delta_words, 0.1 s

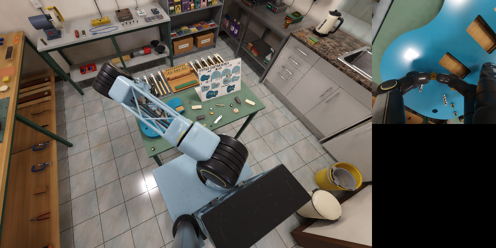R -260 1059 706, 3 100 -2, 88 -3 -48, 11, tips 0 -20 157, 30 116 164, 0 15 160, -30 115 164. Camera 1118, 0 87 49, 100 0 0

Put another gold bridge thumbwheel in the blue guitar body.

R down 2 close 2t500501499i500503497m500499499r500500500
